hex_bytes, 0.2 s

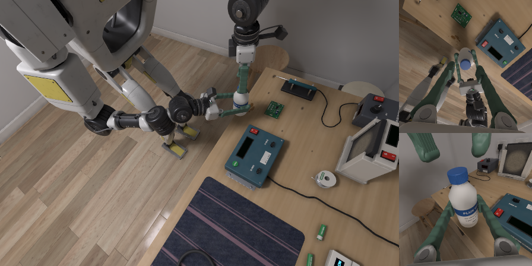R 82 617 456, 91 31 27, 29 0 -96, 50. L 75 498 454, 0 100 0, -8 0 -100, 56. Camera 739, -12 87 47, 99 14 0

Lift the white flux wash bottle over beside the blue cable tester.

800800800800800800A4680180285980A802801926
